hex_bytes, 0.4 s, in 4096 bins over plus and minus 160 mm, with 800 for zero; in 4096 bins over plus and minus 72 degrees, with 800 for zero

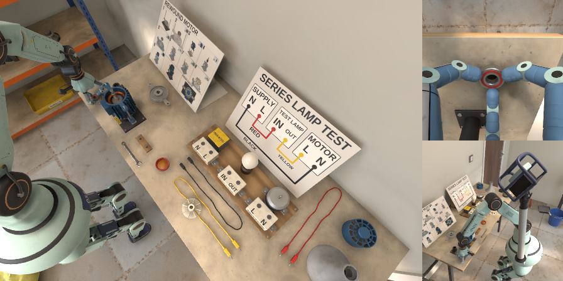R -549 857 632, 1 100 0, -17 0 98, 28, tips 0 -24 133, 19 11 133, -19 11 133. Base. Camera 865, 0 90 43, 100 0 0

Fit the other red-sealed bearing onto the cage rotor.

7F37F86AA800800800E75800800800800800800800800800800800800
